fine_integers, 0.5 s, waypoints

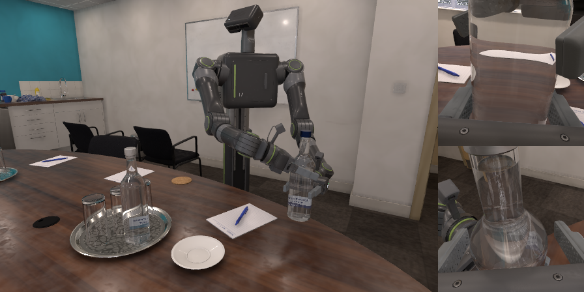R 698 -10 205, 17 90 -41, 98 -19 -1, 102. L 704 -40 137, 60 -80 -1, -80 -60 0, 72. Camera 1416 -462 481, -95 22 -24, 22 97 0
69773,-964,20458,-16791,-13813,-10847,10237,70421,-3951,13722,16779,-8361,16515,7242

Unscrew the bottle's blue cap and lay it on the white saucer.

68834,-4943,20722,-17044,-13894,-10843,10237,70438,-3976,13973,16741,-8378,16557,6245
